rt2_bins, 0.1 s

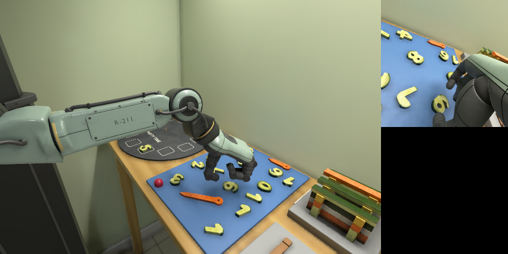R 379 258 898, 1 1 -100, 91 41 2, 35, tips 21 19 134, 21 93 136, 8 53 89, -13 49 79. Base. Camera 415 -185 1270, -28 85 -44, 95 32 0

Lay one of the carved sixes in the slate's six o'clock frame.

0 129 128 127 128 128 128 178 128 128 128 128 128 128 128 128 128 128 128 128 128 128 128
